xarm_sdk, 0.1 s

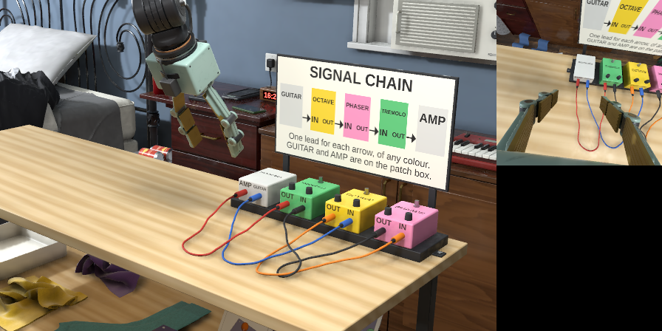R 369 559 199, 0 47 -88, 100 0 0, 110. Camera 1455 -648 640, -61 74 -29, 77 64 1
arm.set_servo_cartesian([368.5, 559.2, 199.3, 179.8, -27.9, 90.3])
arm.set_gripper_position(531)

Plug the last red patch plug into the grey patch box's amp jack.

arm.set_servo_cartesian([381.9, 579.0, 198.8, 179.8, -27.9, 90.3])
